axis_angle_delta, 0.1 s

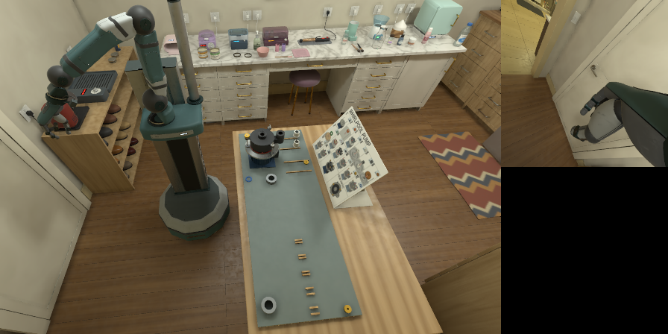R 258 -347 1225, 0 0 -100, 46 -89 0, 15, tips 15 26 125, 15 68 126, 6 44 74. Base. Camera 1104 294 1921, -62 10 -78, 16 99 0

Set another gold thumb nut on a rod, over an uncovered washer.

position: 0.1 0.0 0.0; rotation: 0.39 -0.53 0.75 0.1; gripper: 1.5; thumb: 0.0 0.0 0.0; index: 0.0 0.0 0.0; middle: 0.0 0.0 0.0
base: 0.7 0.0 0.4
